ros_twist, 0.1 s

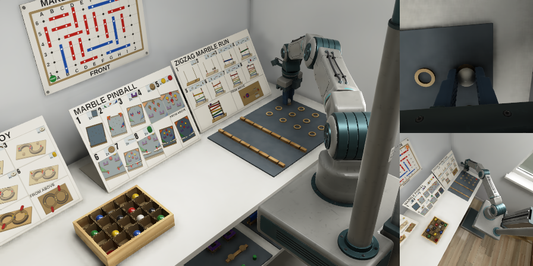R 608 -466 784, 6 -4 -100, 1 -100 5, 23. Base. Camera -375 842 1741, 63 -53 -57, -67 -74 -6

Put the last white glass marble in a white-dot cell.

twist: {linear: {x: 0.001, y: 0.000, z: 0.028}, angular: {x: 0.00, y: 0.00, z: 0.00}}
gripper: {position: 0.000}
cmd_vel: {linear: {x: 0.000, y: 0.000}, angular: {z: 0.00}}
